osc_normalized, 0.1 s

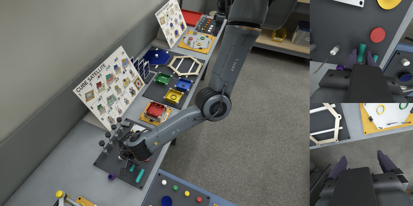R 170 -440 215, 0 0 -100, 0 -100 0, 94. L 276 601 29, 0 1 -100, -100 0 0, 30. Base. Camera 48 858 862, 28 -59 -76, -90 -43 0

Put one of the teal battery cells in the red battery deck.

[0.000, 0.000, 0.000, 0.000, 0.000, 0.000, -1.00, -0.001, 0.003, -0.021, 0.000, 0.000, 0.000, 0.37, 0.000, 0.000, 0.000]
